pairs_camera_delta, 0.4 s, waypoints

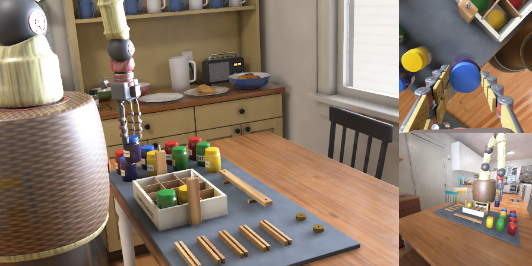R -227 5 1600, 7 96 26, -39 27 -88, 49. Camera 608, -7 -96 -26

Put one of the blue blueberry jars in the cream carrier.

position x=+2 y=-44 z=-16 rotation rx=-0.2 ry=+0.0 rz=+0.1 grip=-4
